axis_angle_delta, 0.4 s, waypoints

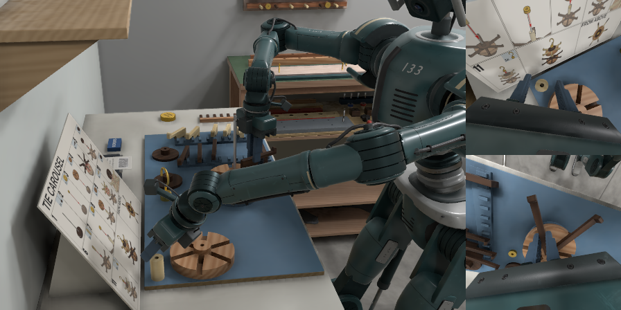R 389 -193 105, 3 2 -100, -40 92 0, 11. L 686 132 87, 43 -41 -80, -70 -72 -1, 48. Base. Camera 759 1068 756, -22 -87 -44, -97 24 1

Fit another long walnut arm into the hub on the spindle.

right position: 0.2 0.0 -0.2; rotation: 0.01 0.03 1.00 1.5; gripper: 0.0
left position: 0.0 0.0 0.0
base: 0.0 0.0 0.0
